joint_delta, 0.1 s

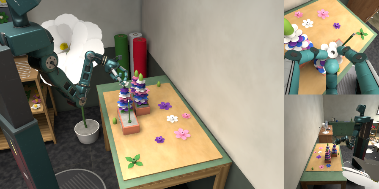R joints -11 20 131 -50 -95 154, 462 -117 1024, 5 -73 -68, -97 12 -20, 24, tips 0 -18 143, 18 11 158, 19 -11 99. Torso joints 633. Base. Camera -346 -1027 1731, 61 57 -55, 68 -74 -1

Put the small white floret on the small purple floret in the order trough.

R501489498501509510485t500503498i494497498m500500500 B500500500
